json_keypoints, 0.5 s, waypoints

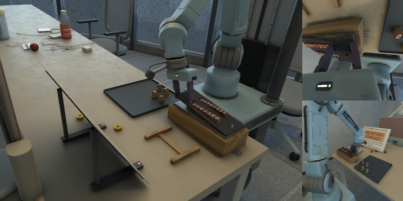R 419 98 836, 0 28 -96, -1 -96 -28, 50. Camera 930 608 1211, -54 -69 -49, -80 59 5
{"arm": {"points": [419.0, 64.1, 951.0, 419.2, 131.9, 845.9, 418.6, 64.6, 826.0]}}

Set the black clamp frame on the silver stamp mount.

{"arm": {"points": [418.6, 69.3, 951.9, 419.0, 130.5, 844.1, 418.5, 70.5, 828.0]}}
